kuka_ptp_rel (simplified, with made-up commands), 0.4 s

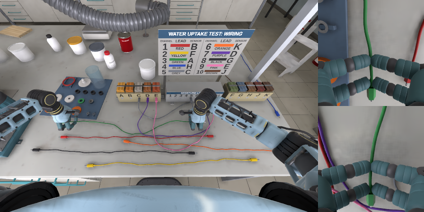R joints 36 42 -59 100 51 -87 48, 430 -186 17, 1 0 -100, 100 1 1, 0, tips 19 -7 109, 19 7 109, -19 8 109, -19 -9 109. L joints 27 70 -48 86 72 -70 12, 426 463 25, 1 1 -100, -100 -1 -1, 0, tips 19 6 109, 19 -8 109, -19 -9 109, -19 10 109. Torso joints 856. Base. Head 0 56. Camera 124 1 644, 55 0 -83, 0 -100 0

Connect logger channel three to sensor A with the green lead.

R: PTP_REL {A1 1.38, A2 -0.81, A3 0.74, A4 2.15, A5 0.82, A6 -3.28, A7 1.71}
L: PTP_REL {A1 0.43, A2 1.28, A3 0.73, A4 2.39, A5 0.57, A6 -1.56, A7 1.21}
